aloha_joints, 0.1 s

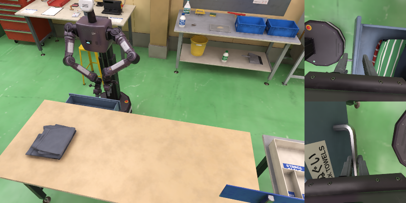R joints 47 -2 -140 72 -19 -61 66, 299 1 624, 56 2 -83, -83 -2 -56, 14. L joints 69 48 -113 112 -56 -30 59, 335 183 791, 6 0 -100, 100 2 6, 37. Torso joints 795. Base. Camera 1700 905 2217, -68 -14 -72, -22 98 1
[1.203, 0.833, -1.970, 1.949, -0.975, -0.515, 1.034, 0.34, 0.813, -0.035, -2.444, 1.249, -0.326, -1.068, 1.156, 0.13, 0.795, 0.000, 0.000, 0.000]

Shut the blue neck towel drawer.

[1.205, 0.834, -1.969, 1.948, -0.975, -0.512, 1.033, 0.34, 0.825, -0.008, -2.392, 1.195, -0.268, -1.021, 1.044, 0.00, 0.795, 0.000, 0.000, 0.000]
